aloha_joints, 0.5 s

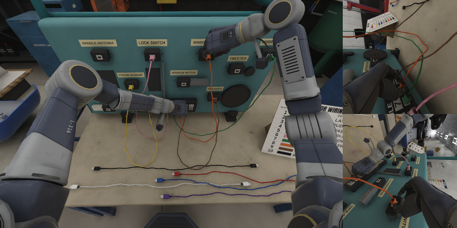R joints 30 80 -37 74 76 -83 -77, 637 -152 464, 71 1 -70, -5 100 -3, 11, tips 15 28 124, 15 66 126, 6 43 74, -10 40 66, -21 39 59. L joints 1 95 -144 60 48 8 15, 647 -46 133, 66 -2 -75, 10 99 6, 2, tips 17 -36 124, 16 -61 126, 7 -45 63, -10 -43 56, -22 -42 51. Torso joints 591. Base. Head 0 48. Camera 111 -1 711, 67 0 -74, 0 -100 0
[0.019, 1.650, -2.506, 1.047, 0.831, 0.145, 0.268, 0.02, 0.017, -0.036, 0.124, 0.016, -0.061, 0.126, 0.007, -0.045, 0.063, -0.010, -0.043, 0.056, -0.022, -0.042, 0.051, 0.529, 1.400, -0.650, 1.297, 1.334, -1.455, -1.346, 0.12, 0.015, 0.028, 0.124, 0.015, 0.066, 0.126, 0.006, 0.043, 0.074, -0.010, 0.040, 0.066, -0.021, 0.039, 0.059, 0.591, 0.000, 0.000, 0.000, 0.001, 0.838]

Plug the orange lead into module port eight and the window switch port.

[-0.007, 1.646, -2.547, 0.988, 0.743, 0.176, 0.386, 0.00, 0.018, -0.067, 0.110, 0.021, -0.029, 0.110, 0.007, -0.045, 0.063, -0.010, -0.042, 0.056, -0.022, -0.042, 0.051, 0.525, 1.404, -0.650, 1.283, 1.335, -1.453, -1.352, 0.12, 0.016, 0.028, 0.124, 0.016, 0.065, 0.126, 0.006, 0.043, 0.073, -0.010, 0.040, 0.066, -0.022, 0.039, 0.059, 0.590, 0.000, 0.000, 0.000, 0.004, 0.837]
